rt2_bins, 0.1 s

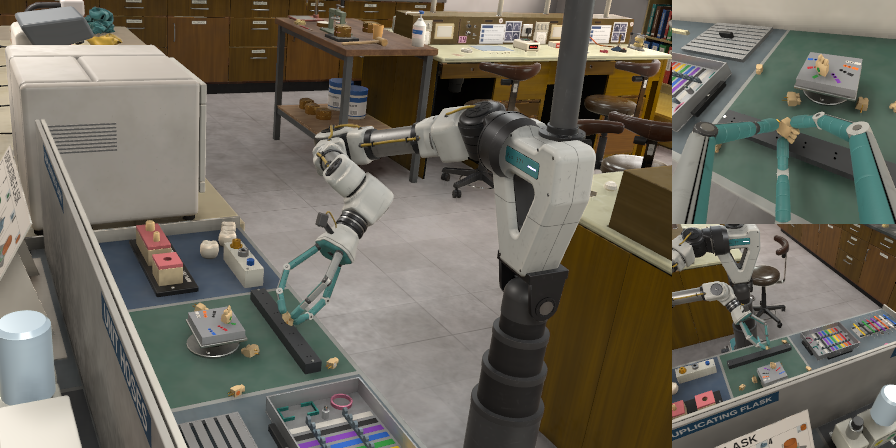R 529 3 54, 66 45 -60, 14 -86 -49, 19, tips 0 -14 198, 16 7 198, -15 7 199. Base. Camera 925 1221 784, -33 -86 -39, -94 33 8

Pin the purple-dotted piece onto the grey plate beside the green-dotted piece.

0 128 129 128 101 114 143 252 128 129 127 127 128 127 130 127 127 128 128 128
